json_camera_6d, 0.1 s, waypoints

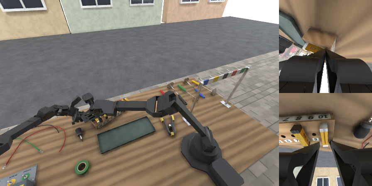R -271 146 756, -36 42 84, -72 44 -53, 25. L -310 160 786, 76 33 56, -52 -20 83, 0. Camera 1478, 0 -77 -64
{"right": {"position": [-0.271, 0.146, 0.756], "rotation": [0.593, 0.792, -0.146, -0.722, 0.444, -0.530], "gripper": 0.025}, "left": {"position": [-0.310, 0.160, 0.786], "rotation": [-0.388, 0.922, -0.017, -0.519, -0.203, 0.830], "gripper": 0.000}}

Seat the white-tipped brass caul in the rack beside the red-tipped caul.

{"right": {"position": [-0.271, 0.148, 0.762], "rotation": [0.591, 0.794, -0.140, -0.726, 0.448, -0.522], "gripper": 0.025}, "left": {"position": [-0.310, 0.160, 0.786], "rotation": [-0.396, 0.918, -0.017, -0.517, -0.208, 0.831], "gripper": 0.000}}
